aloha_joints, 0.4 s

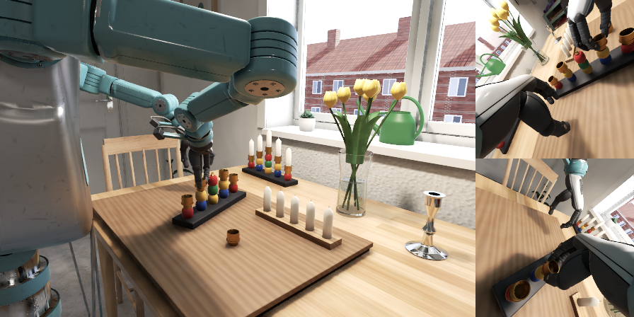R joints 89 28 -109 114 40 -49 62, 432 -13 126, 0 0 -100, 70 71 0, 21, tips 14 29 124, 24 65 125, 6 65 125. L joints 83 48 -98 99 75 -37 5, 520 160 125, 0 0 -100, -64 76 0, 52, tips 15 -13 124, 24 -80 126, 6 -80 125. Torso joints 302. Base. Camera 19 -706 374, 60 77 -23, 79 -62 0
[1.455, 0.838, -1.704, 1.721, 1.302, -0.640, 0.087, 0.54, 0.015, -0.013, 0.124, 0.024, -0.080, 0.126, 0.006, -0.080, 0.125, 1.558, 0.497, -1.904, 1.995, 0.694, -0.857, 1.075, 0.22, 0.014, 0.029, 0.124, 0.024, 0.065, 0.125, 0.006, 0.065, 0.125, 0.302, 0.000, 0.000, 0.000]

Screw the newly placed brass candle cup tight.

[1.455, 0.838, -1.704, 1.720, 1.304, -0.640, 0.085, 0.54, 0.015, -0.013, 0.124, 0.024, -0.081, 0.125, 0.007, -0.080, 0.125, 1.380, 0.275, -1.741, 1.965, 0.562, -1.621, 1.831, 0.07, 0.018, 0.040, 0.122, 0.023, 0.061, 0.124, 0.006, 0.060, 0.123, 0.302, 0.000, 0.000, 0.000]
